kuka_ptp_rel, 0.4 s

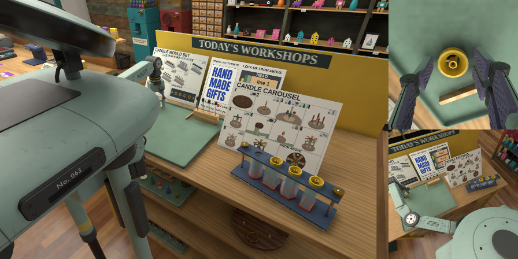R joints -57 99 89 56 84 96 120, 808 316 33, 0 0 -100, -87 50 0, 54. Torso joints 621. Base. Camera -120 -442 652, 72 40 -56, 48 -88 -2

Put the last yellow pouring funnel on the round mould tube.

PTP_REL {A1 0.01, A2 0.01, A3 0.02, A4 0.14, A5 -0.01, A6 -0.02, A7 -0.16}
GRIP(28.7)
